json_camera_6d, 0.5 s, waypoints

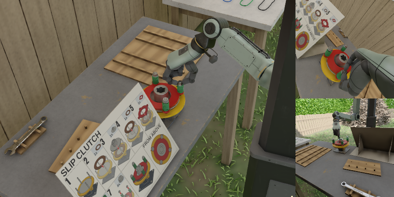R 119 -56 1510, 6 73 68, -100 1 8, 6, tips 22 37 129, 25 72 131, 8 53 79, -14 49 71. Base. Camera 1149, -6 -72 -69
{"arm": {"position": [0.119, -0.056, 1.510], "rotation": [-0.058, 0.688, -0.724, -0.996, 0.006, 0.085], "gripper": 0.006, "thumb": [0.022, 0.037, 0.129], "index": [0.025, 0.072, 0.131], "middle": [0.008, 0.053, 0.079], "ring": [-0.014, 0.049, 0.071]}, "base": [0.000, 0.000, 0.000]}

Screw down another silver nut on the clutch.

{"arm": {"position": [0.121, -0.056, 1.510], "rotation": [-0.610, 0.572, -0.549, -0.790, -0.387, 0.475], "gripper": 0.000, "thumb": [0.023, 0.051, 0.123], "index": [0.027, 0.058, 0.123], "middle": [0.008, 0.053, 0.076], "ring": [-0.014, 0.050, 0.068]}, "base": [0.000, 0.000, 0.001]}
